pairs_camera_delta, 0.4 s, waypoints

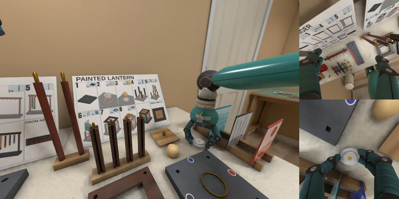R 196 166 392, 1 96 28, -82 -15 55, 40, tips 0 -28 145, 12 28 147, -12 29 147. L -394 -151 211, 0 96 28, 100 2 -6, 126, tips 0 75 145, 12 -74 147, -12 -74 147. Base. Camera 292, 0 -96 -29

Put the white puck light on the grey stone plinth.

R: position x=+0 y=-6 z=-2 grip=-16 thumb thumb_x=+0 thumb_y=+32 thumb_z=-13 index index_x=+0 index_y=-26 index_z=-9 middle middle_x=+0 middle_y=-26 middle_z=-9 | L: position x=+0 y=+0 z=+0 | base forward=+0 left=+0 turn_left=+0.0
